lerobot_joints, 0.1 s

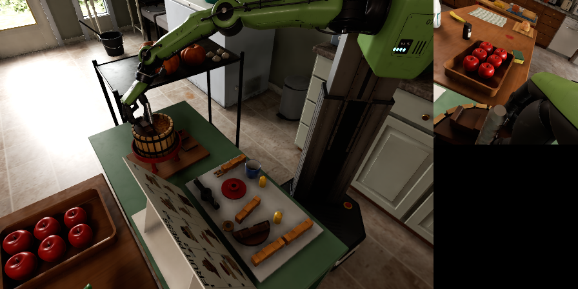R joints -53 85 34 39 128, 247 -788 209, 16 17 -97, 72 -69 0, 16, tips 14 30 124, 23 61 126, 6 62 125, -10 43 56. Torso joints 772. Base. Camera 904 -361 771, -71 -16 -68, -21 98 -2
{"j1.pos": -52.9, "j2.pos": 85.4, "j3.pos": 34.1, "j4.pos": 39.4, "j5.pos": 128.1, "grip.pos": 17, "thumb_x.pos": 14.3, "thumb_y.pos": 30.1, "thumb_z.pos": 124.2, "index_x.pos": 23.4, "index_y.pos": 60.5, "index_z.pos": 125.8, "middle_x.pos": 5.8, "middle_y.pos": 61.8, "middle_z.pos": 124.7, "ring_x.pos": -10.2, "ring_y.pos": 43.2, "ring_z.pos": 55.6, "t1.pos": 772.4, "forward.pos": 0.0, "left.pos": 0.0, "turn_left.pos": 0.0}

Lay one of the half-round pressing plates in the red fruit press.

{"j1.pos": -52.9, "j2.pos": 85.5, "j3.pos": 34.0, "j4.pos": 39.5, "j5.pos": 128.2, "grip.pos": 2, "thumb_x.pos": 19.3, "thumb_y.pos": 60.0, "thumb_z.pos": 112.3, "index_x.pos": 20.9, "index_y.pos": 45.0, "index_z.pos": 120.3, "middle_x.pos": 6.0, "middle_y.pos": 50.6, "middle_z.pos": 119.6, "ring_x.pos": -10.2, "ring_y.pos": 43.3, "ring_z.pos": 55.7, "t1.pos": 769.2, "forward.pos": 0.1, "left.pos": 0.0, "turn_left.pos": 0.0}
